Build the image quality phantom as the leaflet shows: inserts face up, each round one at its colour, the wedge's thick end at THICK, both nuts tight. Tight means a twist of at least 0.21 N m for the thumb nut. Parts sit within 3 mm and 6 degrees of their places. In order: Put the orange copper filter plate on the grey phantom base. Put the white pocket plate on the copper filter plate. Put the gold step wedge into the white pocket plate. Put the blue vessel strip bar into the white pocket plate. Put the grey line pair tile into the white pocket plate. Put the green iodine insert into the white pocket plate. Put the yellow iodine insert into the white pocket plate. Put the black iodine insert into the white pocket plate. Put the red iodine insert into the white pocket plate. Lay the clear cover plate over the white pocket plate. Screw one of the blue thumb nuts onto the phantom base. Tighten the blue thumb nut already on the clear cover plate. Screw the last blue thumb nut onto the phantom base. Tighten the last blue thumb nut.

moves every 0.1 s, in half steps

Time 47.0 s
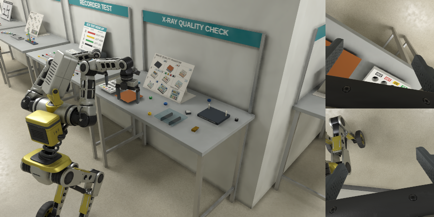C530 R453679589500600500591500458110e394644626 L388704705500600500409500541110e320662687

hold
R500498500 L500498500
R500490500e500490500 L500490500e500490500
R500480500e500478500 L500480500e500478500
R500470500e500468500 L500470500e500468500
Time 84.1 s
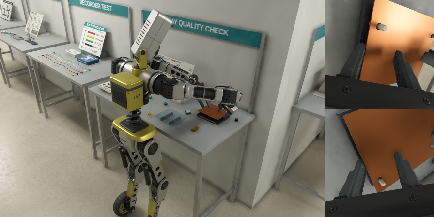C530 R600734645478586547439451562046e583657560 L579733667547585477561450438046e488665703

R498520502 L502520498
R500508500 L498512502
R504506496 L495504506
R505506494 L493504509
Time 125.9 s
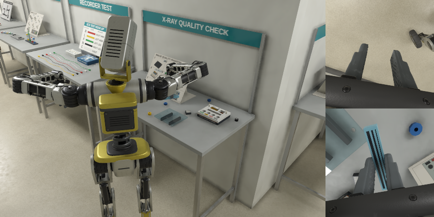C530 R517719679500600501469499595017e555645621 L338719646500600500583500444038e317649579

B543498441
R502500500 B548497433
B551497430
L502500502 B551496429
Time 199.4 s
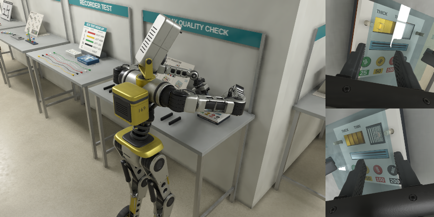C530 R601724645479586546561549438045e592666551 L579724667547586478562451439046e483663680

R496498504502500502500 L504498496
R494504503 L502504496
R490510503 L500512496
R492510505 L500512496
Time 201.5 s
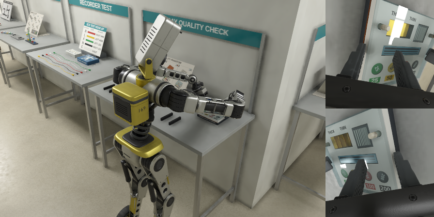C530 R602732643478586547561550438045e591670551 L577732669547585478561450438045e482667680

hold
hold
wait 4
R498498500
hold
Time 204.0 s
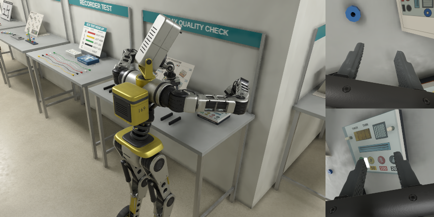C530 R605711640478585547561550438045e593661546 L518725696511599496595491530050e445649694

L403534542504444526500
L430528530506458518500e476496500
R500500500 L463518515505478510500
L490506505502494504500
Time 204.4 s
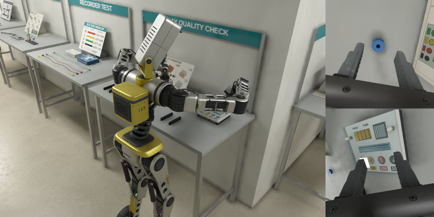C530 R605711640478585547561550438045e593661546 L506730701501600500585499553050e438648694

hold
hold
L507532491500508500500
L515560485500514500500
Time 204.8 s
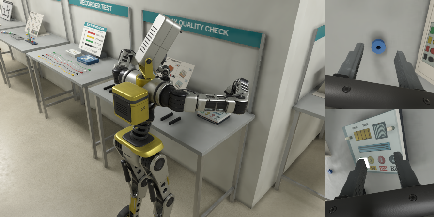C530 R605711640478585547561550438045e593661546 L507734700500600500587500550050e440650694

L511560489500510500500
L504544498500504500500
L500528498
L500518500
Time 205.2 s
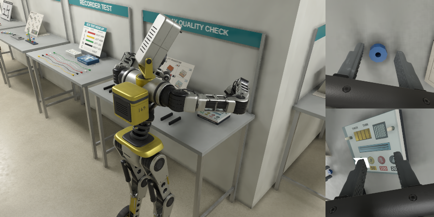C530 R605711640478585547561550438045e593661546 L508743699500600500588500547050e444655694

L500510500
hold
hold
L500498500500500500460
L500498500500500500460
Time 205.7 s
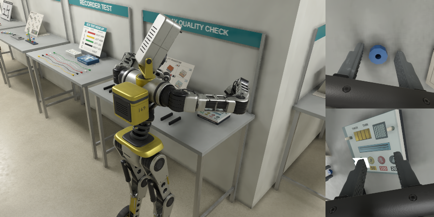C530 R605711640478585547561550438045e593661546 L508744699500600500588500547050e444655694

L500500500500500500460
L500500500500500500490
L500498500500500500490
L500488500500500500490
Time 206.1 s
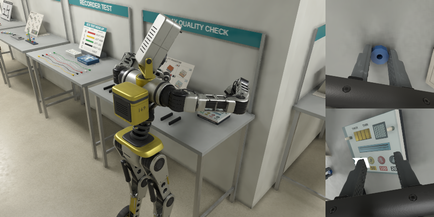C530 R605711640478585547561550438045e593661546 L508743699500600500588500547027e444655694

L500476500
L500460500
L500446500
L500428500
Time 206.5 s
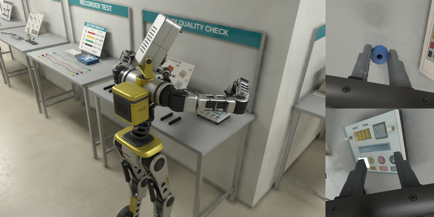C530 R605711640478585547561550438045e593661546 L508733699500600500588500547027e442652694

L500418500e482458498
L500428500
L500448500
L500472500
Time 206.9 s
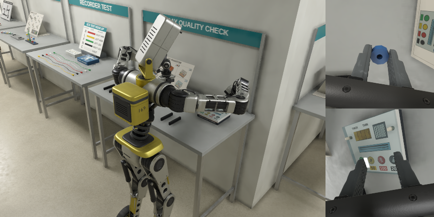C530 R605711640478585547561550438045e593661546 L508719699500600500588500547027e439644693

hold
hold
hold
B499500498
B499500492
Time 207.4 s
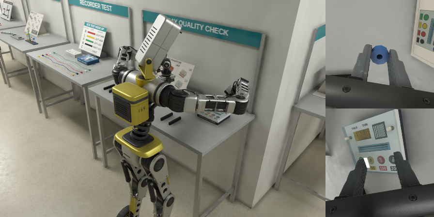C530 R605711640478585547560550438045e593661546 L508719699500600500588500547027e439644693

B499500482
B499500472
R502500498 L502500498 B499500464
B499500456
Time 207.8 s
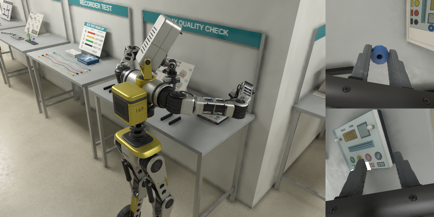C530 R611711626483586549554550432045e591661536 L520719694500600500592500538027e448644695

R500500498 L502500500 B498500448
B498500441
B498500435
B498500430
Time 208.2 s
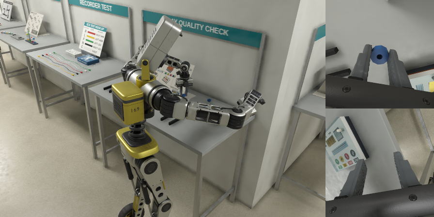C530 R618711598492585551541550423045e582661514 L542719682500600500598500520027e471644696

L502500498 B497500426
R500500498500502500500 B497500424
B497501422
B497501421
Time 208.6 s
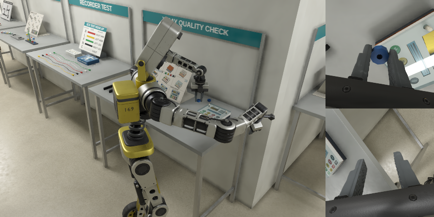C530 R619711562505585552520550416045e564661489 L566719661500600500600500496027e499644692

B497500422
B498500423
B498500426
B498500430
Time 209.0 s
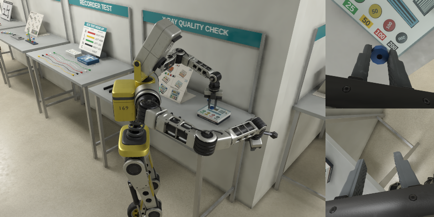C530 R612711527517585549500550413045e541661469 L583719636500600500596500473027e527644681

B498500435
B498500441
L500500502 B498500448
R500500502 B498500456
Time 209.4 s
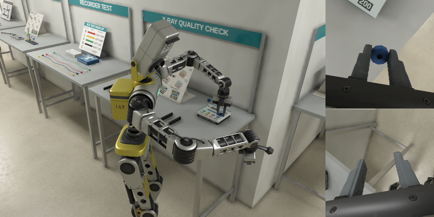C530 R601711502526585545485550415045e520661457 L592719615500600501590500456027e545644669

B498500464
R502500502 L500500502 B499500472
B500500481
R502500502500498500500 L500500502 B500500491
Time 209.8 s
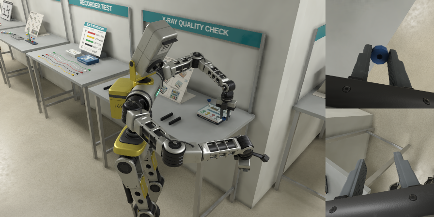C530 R596711492529585543479550416045e510661453 L595719606500600500586500450027e553644661

L498500502
hold
hold
hold
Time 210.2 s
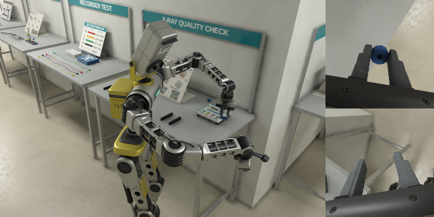C530 R596711492529585544479550416045e510661453 L595719606500600500586500450027e553644662

L495500535500480500500
L488500571500458500500
L482498600500442500500
L482496616500432500500
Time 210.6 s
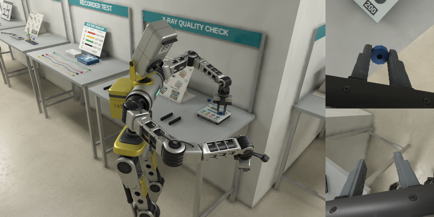C530 R596711492529585544479550416045e510661453 L592719623500600500598500482027e546645671

L482496620500428500500
L480496622500428502500
L480498622500428502500
L482500622502428500500
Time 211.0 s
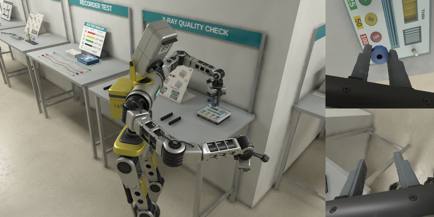C530 R596711492529585544479550416045e510661453 L588718650500600500593500538027e529649685

L482504622502428500500
L482508618500430500500
L484514596500442500500
L488516569502458502500
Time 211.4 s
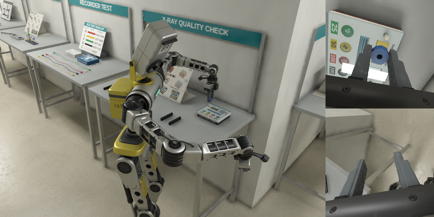C530 R596711492529585544479550416045e510661453 L584720673500600500564500577027e516653691

L495510537502478502500
hold
L500500500
hold
L500502500
